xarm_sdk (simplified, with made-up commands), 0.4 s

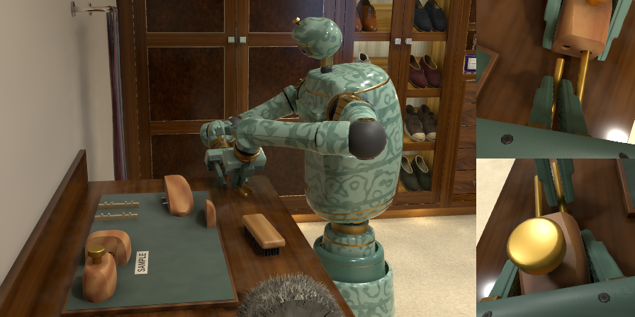R 428 196 17, -21 84 -51, 97 24 -1, 55. L 429 260 34, 12 -54 -83, -97 -23 1, 8. Base. Camera 599 1671 499, -12 -96 -27, -99 12 1
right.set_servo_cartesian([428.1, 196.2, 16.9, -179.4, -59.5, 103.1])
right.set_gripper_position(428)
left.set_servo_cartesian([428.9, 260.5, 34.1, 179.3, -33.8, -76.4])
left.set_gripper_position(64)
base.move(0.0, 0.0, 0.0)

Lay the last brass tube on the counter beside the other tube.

right.set_servo_cartesian([428.2, 196.5, 16.4, -179.6, -59.5, 103.3])
right.set_gripper_position(351)
left.set_servo_cartesian([430.1, 242.0, 36.1, 179.1, -34.2, -75.7])
left.set_gripper_position(2)
base.move(0.0, -0.1, 0.0)
